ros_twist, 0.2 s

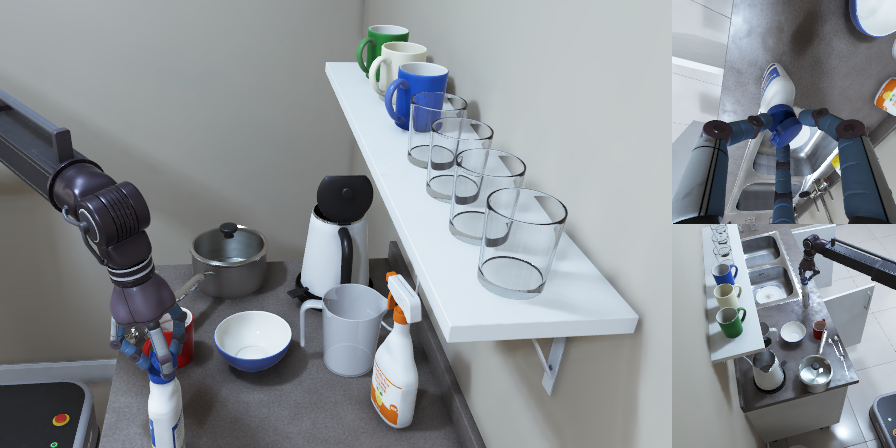R 621 -731 1132, 18 -3 -98, 97 -15 18, 37, tips 0 -23 146, 25 13 147, -24 13 147. Camera 728 -1515 1801, 16 86 -49, 99 -15 6

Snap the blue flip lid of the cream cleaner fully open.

twist: {linear: {x: 0.000, y: 0.000, z: 0.000}, angular: {x: 0.00, y: 0.00, z: 0.00}}
gripper: {position: 0.036}
thumb: {thumb_x: 0.000, thumb_y: -0.020, thumb_z: 0.001}
index: {index_x: 0.021, index_y: 0.006, index_z: 0.003}
middle: {middle_x: -0.023, middle_y: 0.008, middle_z: 0.002}
